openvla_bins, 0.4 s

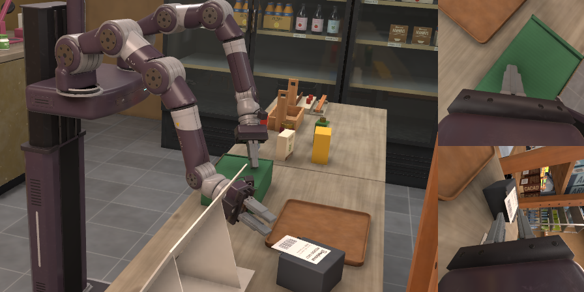R 115 187 1300, 72 49 -48, 27 -85 -46, 28. L 108 57 1678, 8 96 -26, -97 2 -23, 0. Base. Camera 1510, 6 -94 -32

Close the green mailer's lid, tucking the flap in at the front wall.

129 129 126 127 128 128 76 128 128 128 128 128 128 0 128 128 128
